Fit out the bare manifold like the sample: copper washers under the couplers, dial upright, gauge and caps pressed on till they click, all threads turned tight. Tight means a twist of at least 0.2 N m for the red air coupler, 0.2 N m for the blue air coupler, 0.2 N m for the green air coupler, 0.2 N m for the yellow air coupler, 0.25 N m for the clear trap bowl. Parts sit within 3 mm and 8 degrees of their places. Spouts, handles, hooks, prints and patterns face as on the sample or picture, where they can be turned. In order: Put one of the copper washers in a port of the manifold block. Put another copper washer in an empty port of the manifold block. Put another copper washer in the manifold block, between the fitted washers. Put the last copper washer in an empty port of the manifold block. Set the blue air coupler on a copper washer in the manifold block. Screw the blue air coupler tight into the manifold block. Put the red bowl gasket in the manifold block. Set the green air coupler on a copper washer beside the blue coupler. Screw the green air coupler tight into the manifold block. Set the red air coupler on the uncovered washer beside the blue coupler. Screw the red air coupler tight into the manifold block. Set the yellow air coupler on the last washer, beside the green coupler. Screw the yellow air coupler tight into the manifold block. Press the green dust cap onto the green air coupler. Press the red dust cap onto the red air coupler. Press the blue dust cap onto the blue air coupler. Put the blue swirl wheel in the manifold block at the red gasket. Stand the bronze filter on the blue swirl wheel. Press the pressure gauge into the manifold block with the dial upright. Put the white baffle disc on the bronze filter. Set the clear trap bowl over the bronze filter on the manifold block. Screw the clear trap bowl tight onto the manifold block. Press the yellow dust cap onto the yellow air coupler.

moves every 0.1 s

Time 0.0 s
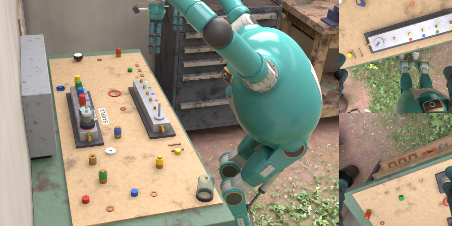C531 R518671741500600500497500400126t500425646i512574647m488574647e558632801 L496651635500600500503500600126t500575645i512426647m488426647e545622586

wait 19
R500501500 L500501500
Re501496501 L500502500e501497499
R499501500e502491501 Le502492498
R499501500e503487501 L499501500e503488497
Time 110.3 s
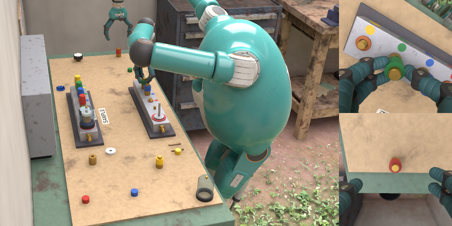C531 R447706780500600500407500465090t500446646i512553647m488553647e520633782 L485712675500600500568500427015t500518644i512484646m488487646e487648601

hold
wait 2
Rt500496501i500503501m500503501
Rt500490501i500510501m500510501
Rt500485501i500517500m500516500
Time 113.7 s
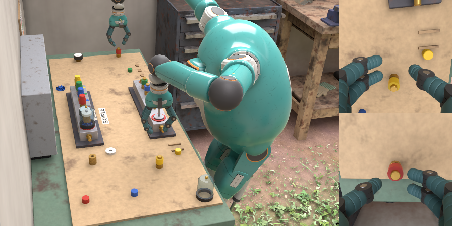C531 R447715780500600500407500464033t500473645i512524646m488523646e518634781 L502708575500600500598500517034t500526646i512474647m488475646e547639520

Rm500502500 L511515445500483500500
L509517458500487500500
L506515472499492500500
L503509487
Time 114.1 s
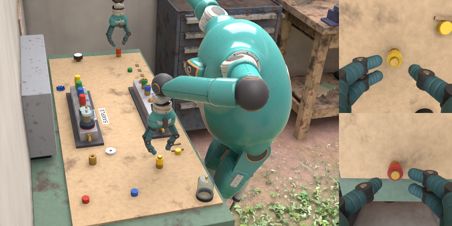C531 R447715780500600500407500464035t500473645i512525647m488525646e518634781 L505715559500600500594500534034t500526646i512474647m488475646e564637518

hold
L500500500
hold
R500502500
R501510500
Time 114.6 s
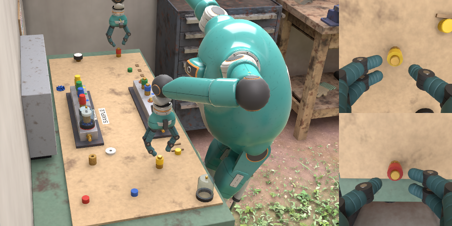C531 R447716780500600500407500465035t500473645i512525647m488525646e518634781 L505715558500600500594500534034t500526646i512474647m488475646e565637518

R501519501
R501520501
R500516501
R500509500
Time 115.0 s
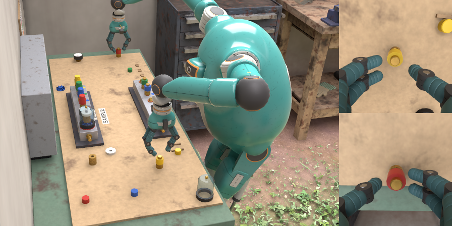C531 R447723781500600500407500464035t500473645i512525647m488525646e517636781 L505715558500600500594500534034t500526646i512474647m488475646e565637518

hold
hold
Rt500503500i500495499m500496500
Rt500504500m500495500
Ri500495500
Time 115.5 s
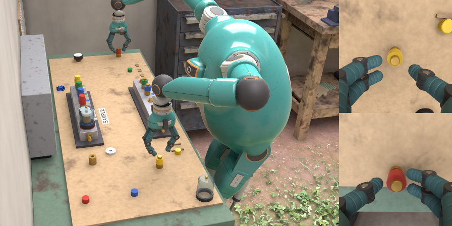C531 R447724781500600500407500464030t500475645i512522646m488523646e516636781 L505715558500600500594500534034t500526646i512474647m488475646e565637518

Rt500504500i500496500m500495500
Rt500504500i500496500m500495500
Ri500495500
Rt500504500m500495500
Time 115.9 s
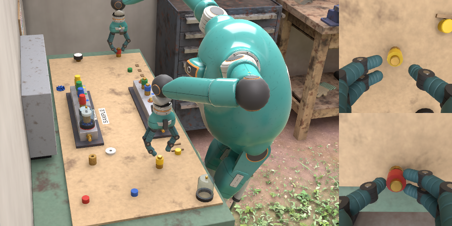C531 R447724781500600500407500464021t500479645i512518647m488518647e516636781 L505715558500600500594500534034t500526646i512474647m488475646e565637518

Rt500501500i500499500m500499500
Rt500505499i500497499m500496499
Rt500509497i500494497m500494497
Rt500510496i500492497m500492497
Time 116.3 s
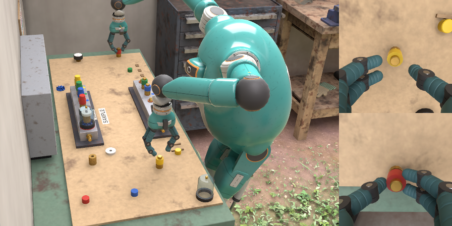C531 R447724781500600500407500464019t500481645i512517646m488517646e516636781 L505715558500600500594500534034t500526646i512474647m488475646e565637518

Rt500511496i500491497m500491497
hold
hold
R501490498
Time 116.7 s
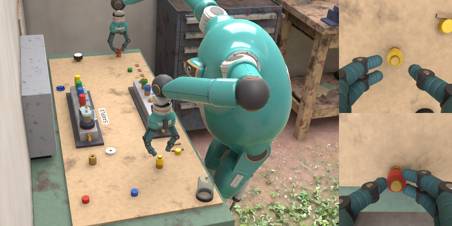C531 R447724781500600500407500465018t500481645i512516646m488516646e516636781 L505715558500600500594500534034t500526646i512474647m488475646e565637518

R502481494500498500500
R508475480500484500500
R515475464500469500500
R520477452500458500500
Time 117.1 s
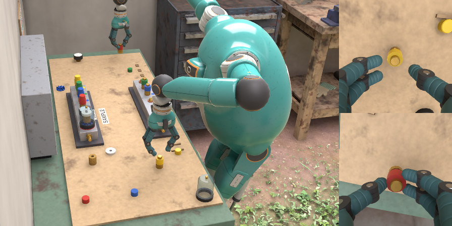C531 R451713769499600500422500437018t500481645i512516646m488516646e521634782 L505715558500600500594500534034t500526646i512474647m488475646e565637518

R522482446500453500500e508492501
R523486444500452500500
R523488444500452499500
R523489444500451499500
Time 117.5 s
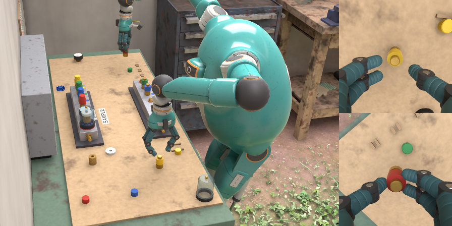C531 R460707744500600500484500401018t500481645i512516646m488516646e523631782 L505715558500600500594500534034t500526646i512474647m488475646e565637518

R522489444500451500500
R523489444500452500500e485488486
R523489444500452499500e481485481
R523489443500451499500e478484477
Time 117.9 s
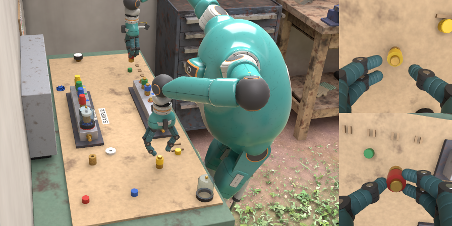C531 R468702719500600501555501416018t500481645i512516646m488516646e516626776 L505715558500600500594500534034t500526646i512474647m488475646e565637518

R523490443500451499500
R522488444500451500500
R523489444500451499500 L500500500
R523489444500452499500e475485461
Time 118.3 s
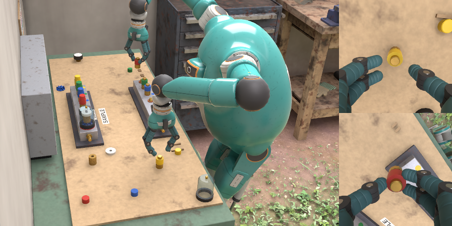C531 R477698694500600501597500475018t500481645i512516646m488516646e504621764 L505715558500600500594500534034t500526646i512474647m488475646e565637518

R523489443499452499500e476486456
R522490444499452500500e477491455
R522492444500451500500e477494450
R522496444500452500500e479496447
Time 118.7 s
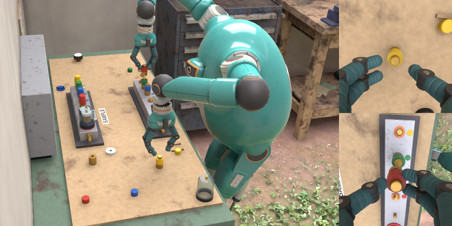C531 R486694669500600501589500546018t500481645i512516646m488516646e492616744 L505715558500600500594500534034t500526646i512474647m488475646e565637518

R522502446500455499500e482502446
R519510453500463499500e484508450
R514517464499474500500e489509460
R509523479499486500500
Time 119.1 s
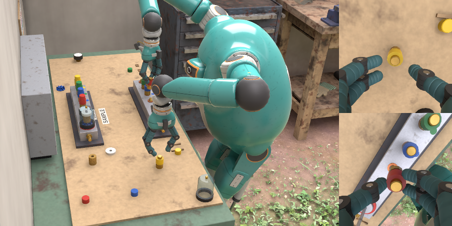C531 R493699650500600500556499583018t500481645i512516646m488516646e485618722 L505715558500600500594500534034t500526646i512474647m488475646e564637518

R504522490
R501514497
hold
hold
hold
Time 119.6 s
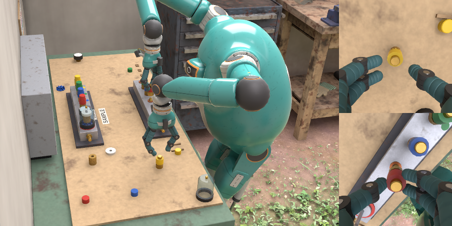C531 R493704648500600500555500584018t500481645i512516646m488516646e482621718 L505715558500600500594500534034t500526646i512474647m488475646e565637518

R500505500
R500510500
R500510500
R500507500
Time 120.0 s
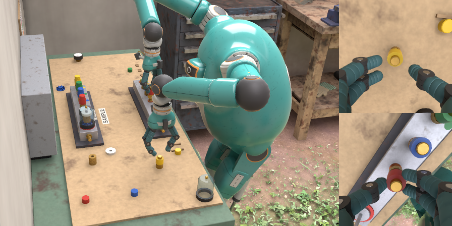C531 R493707648500600500555500583018t500481645i512516646m488516646e482623718 L505715558500600500594500534034t500526646i512474647m488475646e565637518

R500506500
R500506500
R500504500
hold
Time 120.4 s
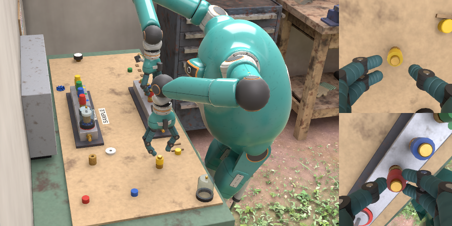C531 R493710648500600500555500583018t500481645i512516646m488516646e481624717 L505715558500600500594500534034t500526646i512474647m488475646e565637518

hold
R500500500500525500500t500513495i500489496m500490496e504491498
R499500500500550500500t500514494m500489496
R499500500499558501500e506488496
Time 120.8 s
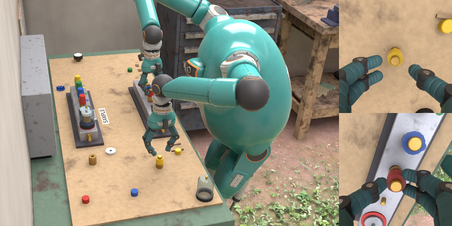C531 R493710648500600500581500558018t500481645i512516646m488516646e482622716 L505715558500600500594500534034t500526646i512474647m488475646e565637518

R500500500499559501500i500489496
R500500500499559500500e508486494
R500500500500559500500
R500500500500559500500e508486494
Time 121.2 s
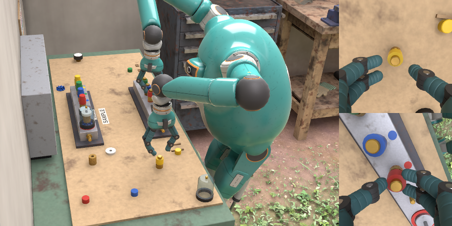C531 R493710649500600500597500474018t500481645i512516646m488516646e485616714 L505715558500600500594500534034t500526646i512474647m488475646e565636518

R500500501499560500500
R500500501499560501500e510484493
R500500500500559501500e512482490
R500500500500560500500e513483489 Le500500500
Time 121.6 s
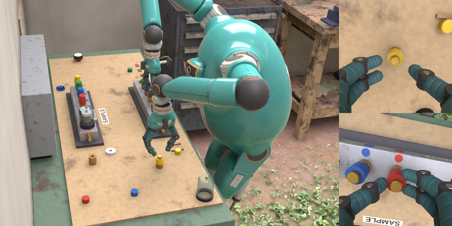C531 R493710649500600500541500409018t500481645i512516646m488516646e489609711 L505715558500600500594500534034t500526646i512474647m488475646e565636518

R500500500499560500500
R500500500499560500500e514484489
R500500500500559500500
R501500500500560500500e518483484
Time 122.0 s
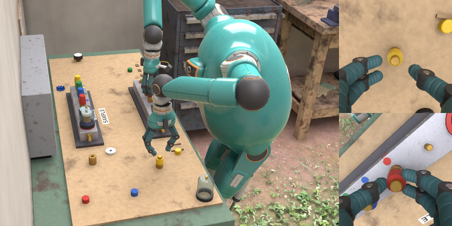C531 R493710649500600500455500411017t500481645i512516646m488516646e495602706 L505715558500600500594500534034t500526646i512474647m488475646e565636518

R501500500500560500500
R500500500500558500500e520484483
R500500500500557501500e518486485
R500499500500557501500e509494492
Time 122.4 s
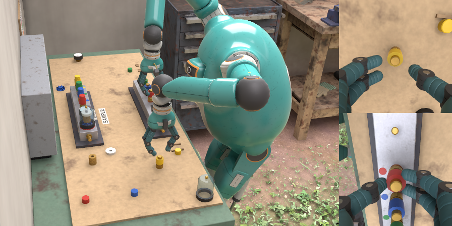C531 R493710649500600500403500478018t500481645i512516646m488516646e502596699 L505715558500600500594500534034t500526646i512474647m488475646e565637518

R500500500499556500500e501500499
R500500500499556500500e499501501
R500499499500556500500e500500500
R500500499500540500500e500500499
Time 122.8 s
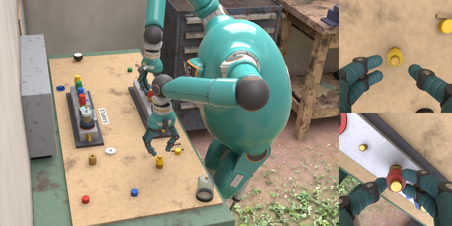C531 R493710649500600500418500558018t500481645i512516646m488516646e503596698 L505715558500600500594500534034t500526646i512474647m488475646e565637518

R500500500500517501500
hold
R500500500500500500500
Rt500513496i500490497m500490497
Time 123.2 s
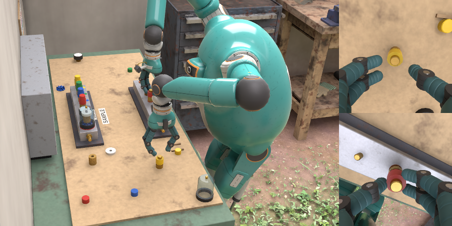C531 R493710649500600500428500569018t500481645i512516646m488516646e503595698 L505715558500600500594500534034t500526646i512474647m488475646e565637518

Rt500506498i500495499m500496499
R500499500t500499500i500501500m500501500e494504506
R501498500500483499500t500498500i500502500m500502500e479515520
R500496500500459499500t500497500i500503500m500503500
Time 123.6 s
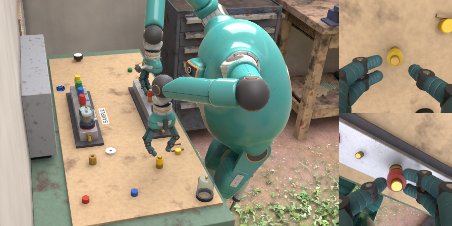C531 R494710648500600500422500562021t500480645i512519647m488518647e499598702 L505715558500600500594500534034t500526646i512474647m488475646e565637518

R499497501500445500500t500497500
R500499501500442501500
R500500500501442500500i500503500m500503500
R499500500501443500500e486518509
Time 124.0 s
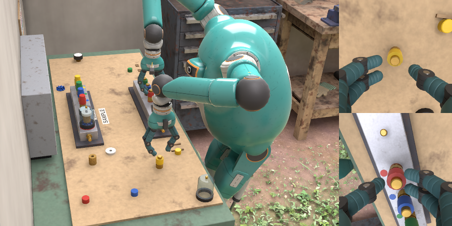C531 R494709649500600500402500482026t500477645i512520647m488520647e491607710 L505715558500600500594500534034t500526646i512474647m488475646e565637518

R499500500501442500500
R500500500500442499500m500502500e490514509
R500500500500442499500t500499501i500501500m500501500
R500500500501442500500
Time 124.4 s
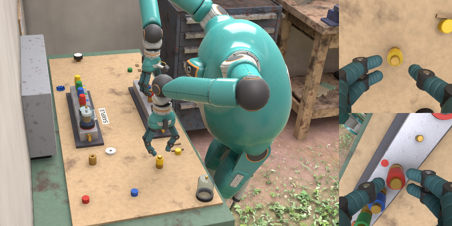C531 R493708649500600500449500414029t500477645i512522647m488523647e487613714 L505715558500600500594500534034t500526646i512474647m488475646e565637518

R500501501501441500500e492514504
R499501500501441500500
R499500500500441500500e493514505
R500499499500442499500
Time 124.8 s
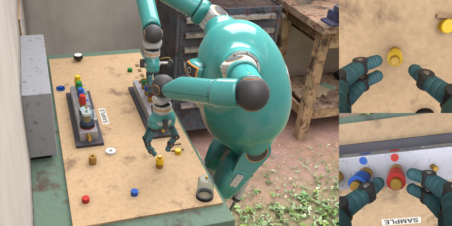C531 R493709649500600500534500406030t500476646i512523647m488523647e483620717 L505715558500600500594500534034t500526646i512474647m488475646e565637518

R500500500501442500500e495511502
R500501500501441500500
R500500499501442500500e495510503
R500500500500442499500
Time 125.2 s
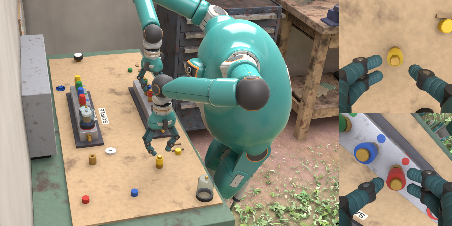C531 R493709649500600500594500465030t500476646i512523647m488523647e481625718 L505715558500600500594500534034t500526646i512474647m488475646e565637518

R500500500500441500500e496510503
R500500500501442500500
R501500499501441500500e497509500
R500500499501441499500
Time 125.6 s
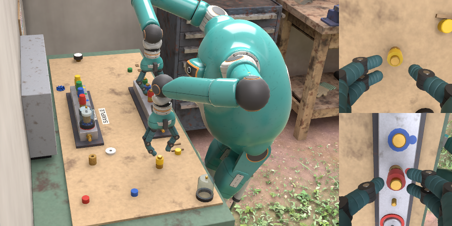C531 R493709649500600500587500550030t500476646i512523647m488523647e479629719 L505715558500600500594500533034t500526646i512474647m488475646e565637518

R500502500500442500500e497510501
R500505500500443500500t500503500i500498500m500498500
R501504500500459500500t500506500i500495500m500495500
R500501499500482500500t500506500i500495500m500495500
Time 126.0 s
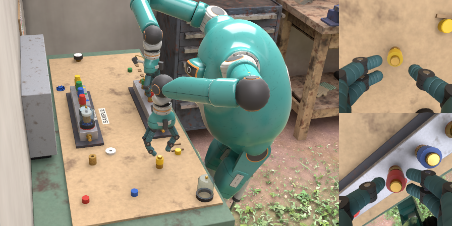C531 R493710648500600500528500596026t500478646i512521647m488521647e478634720 L505715558500600500594500534034t500526646i512474647m488475646e565637518

R500500500t500506500i500495500m500495500
Rt500500499i500494500m500495500
Rt500503498i500498499m500498499
Rt500510497i500495498m500495498
Rt500516494i500492496m500492496
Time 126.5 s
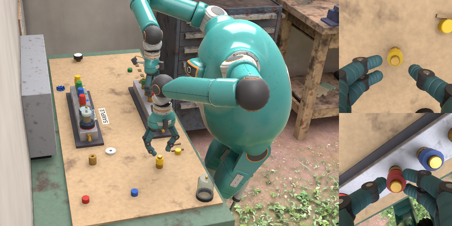C531 R493710648500600500524500597019t500481646i512517647m488517647e477634720 L505715558500600500594500534034t500526646i512474647m488475646e565637518

Rt500518493i500490496m500489496
R500500500500517500500i500490496e502495498
R500500500500541500500
R500500501500554500500e503490498
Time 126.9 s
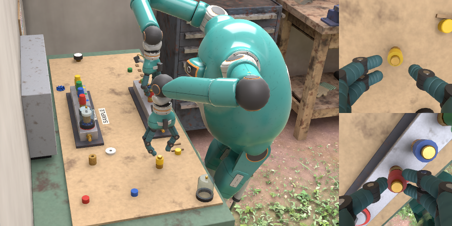C531 R493710648500600500560500580018t500482645i512517646m488517646e478633719 L505715558500600500594500534034t500526646i512474647m488475646e565636518

R500500501499558500500
R500500501499558500500
R500499501500559500500e504490497
R501500500500559500500
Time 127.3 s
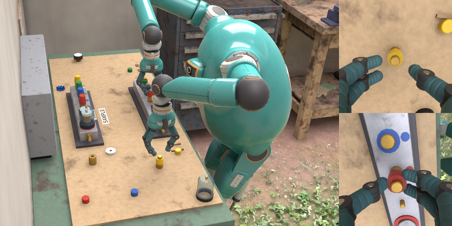C531 R493710649500600500600500506018t500482645i512517646m488517646e479629719 L505715558500600500594500533034t500526646i512474647m488475646e565637518

R501500500500558501500e505486497
R500500500499558501500
R500500500499559500500
R500499500499559500500e505489497
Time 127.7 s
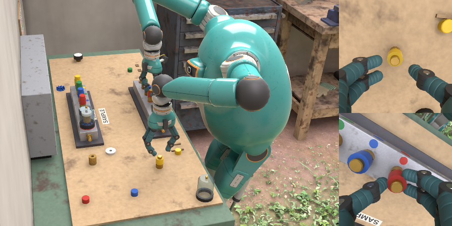C531 R493710649500600500569500427018t500482645i512517646m488517646e481625718 L505715558500600500594500534034t500526646i512474647m488475646e565637518

R500500499500559500500
R500500499500558500500e507486493
R500499499499558501500
R500499499499559501500
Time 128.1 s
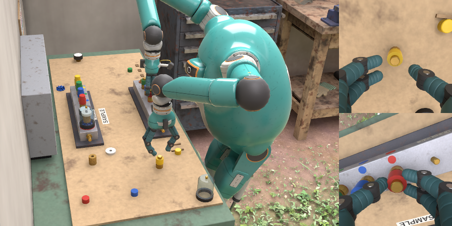C531 R493710649500600500489500401018t500482645i512517646m488517646e484619716 L505715558500600500594500534034t500526646i512474647m488475646e565637518

R500500499499559500500e508487493
R499500499500559500500
R499499499500559500500
R499499499499559501500e510485492
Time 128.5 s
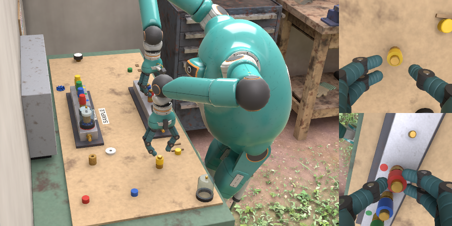C531 R494710649501600500416501445018t500482645i512517646m488517646e487613713 L505715558500600500594500534034t500526646i512474647m488475646e565637518

R499500500499558501500
R499500500500558500500e513483490
R499500500500559500500
R499499500500558501500
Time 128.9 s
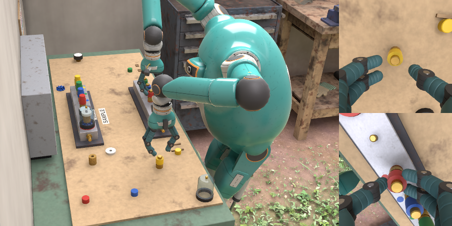C531 R494710648500600500404500528018t500482645i512517646m488517646e492606708 L505715558500600500594500534034t500526646i512474647m488475646e565636518

R499499500500557500500e516483487
R499500500500542500500
R499499501500519501500
hold
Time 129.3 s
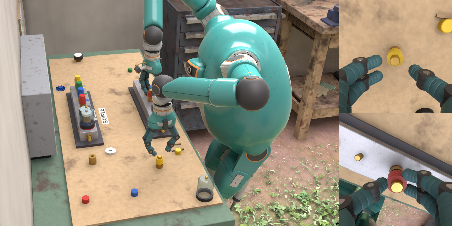C531 R493710648500600500429500570018t500482645i512517646m488517646e496601704 L505715558500600500594500534034t500526646i512474647m488475646e564637518

hold
R500499501500499500500t500514494i500491497
R500498501500495500500t500507498i500496499m500495499
R500497501500475500500t500499500i500501500m500501500
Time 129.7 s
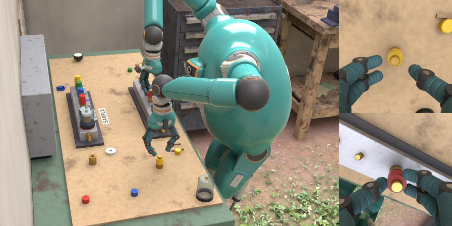C531 R493710648500600500424500565019t500481646i512517646m488518647e496601704 L505715558500600500594500534034t500526646i512474647m488475646e565637518

R500495501501454500500t500498500i500502500m500502500
R500496501501443500500t500497500i500503500m500503500e485516515
R499499501501442499500t500497500i500504500m500504500e486517511
R500501501501442499500i500503500
